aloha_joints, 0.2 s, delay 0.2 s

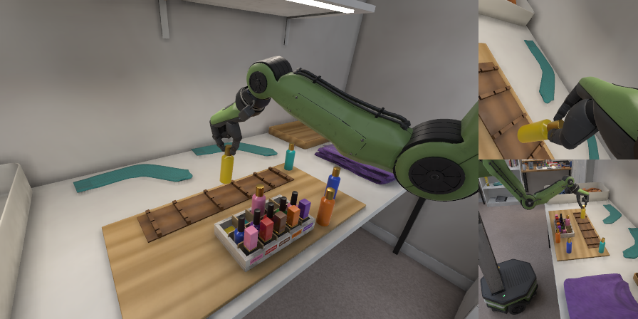R joints 25 9 87 -71 -8, 630 -259 185, 7 -23 -97, 100 5 6, 6, tips 16 32 124, 16 60 126, 7 45 63, -10 43 56. Torso joints 820. Base. Camera 306 155 418, 51 -74 -45, -81 -58 3
[0.437, 0.165, 1.519, -1.233, -0.136, 0.06, 0.016, 0.032, 0.124, 0.016, 0.060, 0.126, 0.007, 0.045, 0.063, -0.010, 0.043, 0.056, 0.820, 0.000, 0.000, 0.000]

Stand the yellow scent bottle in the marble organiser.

[0.316, 0.029, 1.707, -1.317, -0.402, 0.00, 0.018, 0.048, 0.119, 0.019, 0.043, 0.120, 0.007, 0.045, 0.063, -0.010, 0.043, 0.057, 0.820, 0.000, 0.000, 0.000]
